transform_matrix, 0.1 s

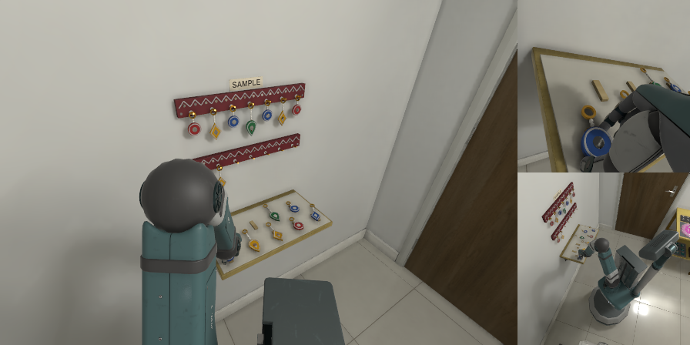R 93 -460 820, 20 -6 -98, -25 -97 0, 24, tips 15 18 124, 15 72 125, 7 44 72. Base. Head -86 32. Camera -54 83 1511, 6 -85 -53, -100 -7 0
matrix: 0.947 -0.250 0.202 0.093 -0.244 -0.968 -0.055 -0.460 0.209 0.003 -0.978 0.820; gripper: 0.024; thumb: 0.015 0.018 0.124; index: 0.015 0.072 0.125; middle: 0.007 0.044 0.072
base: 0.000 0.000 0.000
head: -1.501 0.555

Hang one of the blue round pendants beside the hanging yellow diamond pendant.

matrix: 0.943 -0.259 0.212 0.095 -0.247 -0.966 -0.082 -0.462 0.225 0.025 -0.974 0.833; gripper: 0.009; thumb: 0.016 0.033 0.121; index: 0.016 0.059 0.122; middle: 0.007 0.044 0.069
head: -1.499 0.555
